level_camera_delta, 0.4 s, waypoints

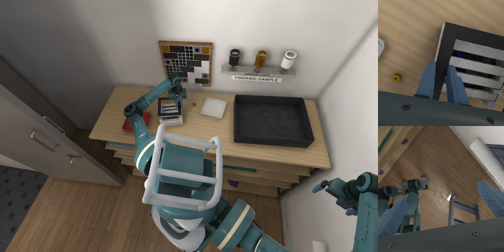R 484 772 143, 0 100 0, 75 0 -67, 110. L -130 931 770, 1 99 -11, -100 0 -7, 18. Base. Camera 1055, -6 84 55, 100 7 0

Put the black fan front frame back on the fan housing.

R500501500 L499502501500500495482 B500500500
